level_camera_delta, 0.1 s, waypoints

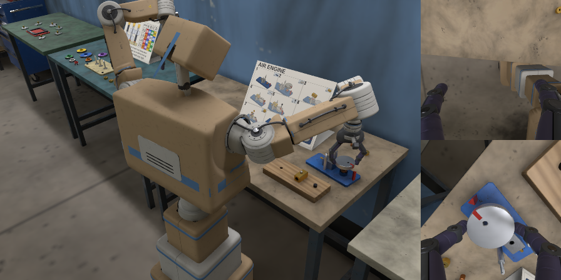R 449 855 1101, -1 100 2, -99 -1 12, 63, tips 0 -40 146, 0 39 146. L -197 608 1478, 0 100 0, 75 0 -66, 126, tips 0 75 146, 0 -74 147. Base. Camera 1794, -4 55 83, 100 7 0

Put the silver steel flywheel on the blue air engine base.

R500504501498499500485t500524495i500465491 L500500500500500500500 B501500500
